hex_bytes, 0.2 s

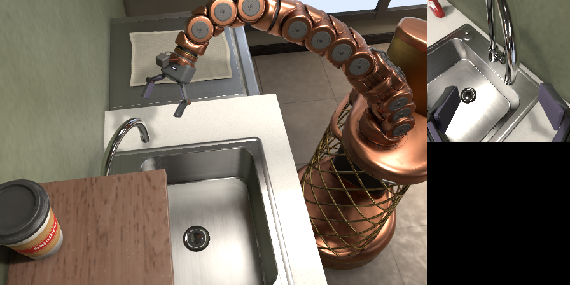R -150 865 685, -46 64 -61, -82 -4 58, 96. Camera 2089, -1 83 55, 100 1 0

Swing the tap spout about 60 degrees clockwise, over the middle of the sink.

81687B8567777DE81C000
